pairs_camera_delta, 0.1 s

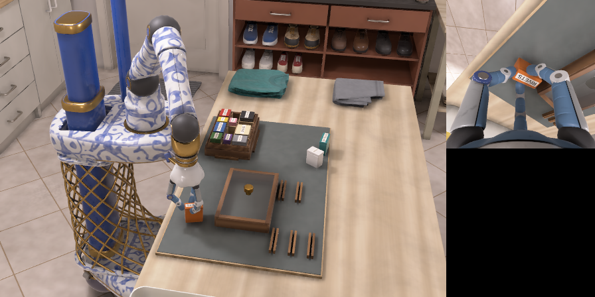R -97 158 1518, 0 84 55, 99 -8 12, 23, tips 0 -17 146, 18 10 146, -19 10 146. Base. Camera 1038, 0 -83 -55

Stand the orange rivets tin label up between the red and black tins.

position x=+0 y=-9 z=-6 grip=-15 thumb thumb_x=+0 thumb_y=+5 thumb_z=-2 index index_x=-9 index_y=-4 index_z=-4 middle middle_x=+8 middle_y=-3 middle_z=-3 | base forward=+0 left=+0 turn_left=+0.0
